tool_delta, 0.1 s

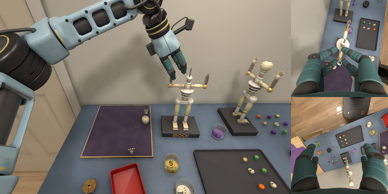R 375 104 126, 0 100 0, -94 0 34, 112, tips 19 -66 131, 19 66 131, -19 66 131, -19 -66 131. L 100 209 410, 46 88 9, 19 0 -98, 7, tips 19 12 131, 19 -12 131, -19 -12 131, -19 12 131. Base. Head 20 37. Camera 480, 0 61 79, 100 0 0

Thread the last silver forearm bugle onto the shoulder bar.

R500500500500500500500i500500500m500500500r500500500 L496500506500500500501t500500500i500500500m500506499r500495498 B500500500
